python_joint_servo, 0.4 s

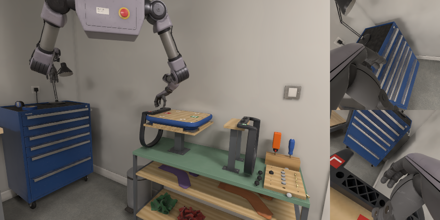R joints 1 27 88 58 -63 -52, 455 -363 1044, 3 4 -100, 72 69 5, 50, tips 15 14 124, 23 79 126, 5 79 125, -14 79 121, -35 79 109. L joints 24 24 90 24 -77 0, 592 425 1232, 0 0 -100, -100 0 0, 96, tips 15 12 123, 26 -105 124, 5 -106 125, -16 -106 122, -40 -102 103. Torso joints 779. Base. Camera -944 8 1263, 95 -28 -17, -28 -96 2
right.servo_j([0.022, 0.476, 1.533, 1.013, -1.092, -0.915])
right.gripper.move(0.050)
right.move_thumb(0.015, 0.014, 0.124)
right.move_index(0.023, 0.079, 0.126)
right.move_middle(0.005, 0.079, 0.125)
right.move_ring(-0.014, 0.079, 0.121)
right.move_little(-0.035, 0.079, 0.109)
left.servo_j([0.415, 0.425, 1.574, 0.425, -1.342, 0.002])
left.gripper.move(0.096)
left.move_thumb(0.015, 0.012, 0.123)
left.move_index(0.026, -0.105, 0.124)
left.move_middle(0.005, -0.106, 0.125)
left.move_ring(-0.016, -0.106, 0.122)
left.move_little(-0.040, -0.102, 0.103)
torso.move(0.779)
base.move(0.000, 0.000, 0.000)

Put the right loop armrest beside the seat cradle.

right.servo_j([0.011, 0.590, 1.690, 1.065, -1.169, -0.774])
right.move_index(0.023, 0.080, 0.126)
right.move_middle(0.005, 0.080, 0.125)
right.move_ring(-0.014, 0.080, 0.121)
right.move_little(-0.035, 0.080, 0.109)
